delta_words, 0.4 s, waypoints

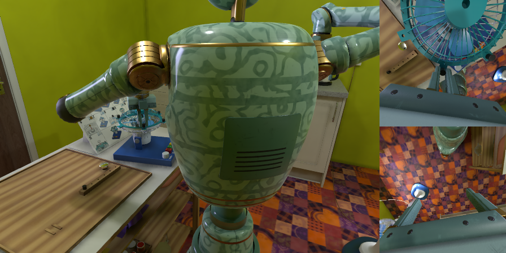R 484 172 942, 0 100 0, -91 -1 41, 110. L -196 380 947, 1 100 0, 95 -1 31, 14. Base. Camera 573, 0 38 92, 100 0 0

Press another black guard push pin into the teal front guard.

R right 0 L down 13 close 14 B500500500
